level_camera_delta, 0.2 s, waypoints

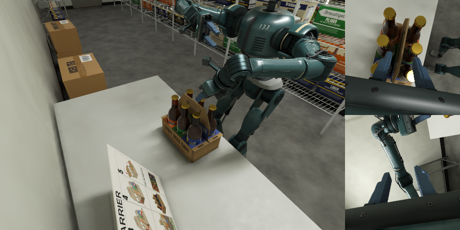R 172 272 787, 39 20 -90, -3 98 20, 46. L 123 429 607, -33 82 46, 82 1 57, 40. Base. Camera 1507, 1 65 76, 100 -1 0

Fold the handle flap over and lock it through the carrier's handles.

R498466462483514467500 L500500500
